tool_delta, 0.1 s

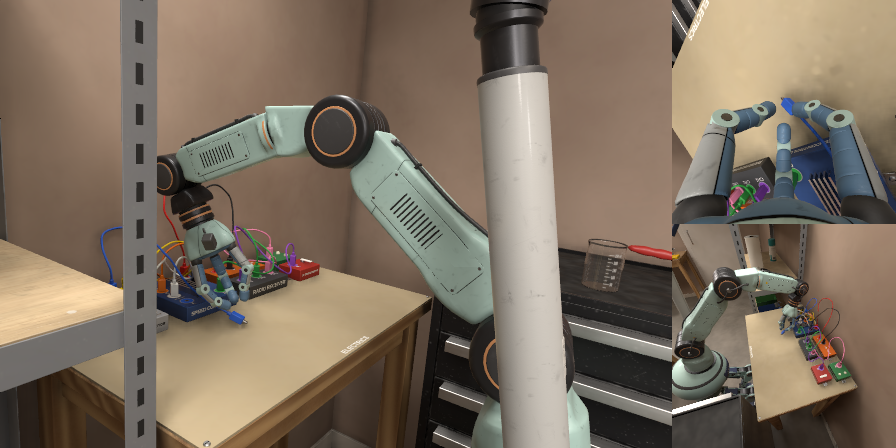R -168 306 795, 46 88 -8, -87 47 16, 22, tips 0 -19 147, 16 10 147, -17 9 146. Base. Camera 356, 1 19 98, 100 -8 0

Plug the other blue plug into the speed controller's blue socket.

R501504517499496493501t500500500i501501500m500500500 B500500500
